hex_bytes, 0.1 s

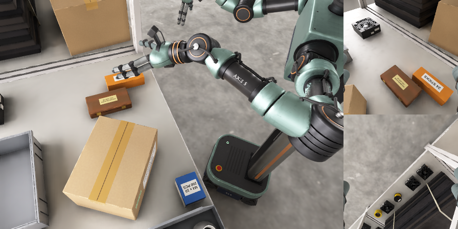R 122 796 1187, 0 100 0, -40 0 -92, 126, tips 0 -75 146, 12 74 147, -12 74 147. L -92 510 539, -83 46 33, 39 4 92, 126, tips 0 75 145, 12 -74 147, -12 -74 147. Camera 1958, 4 83 55, 100 -5 0

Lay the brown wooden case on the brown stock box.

8008008008008008000008008008008008008008008008007AD7E28238098097F106A8007E0800800820800800820800
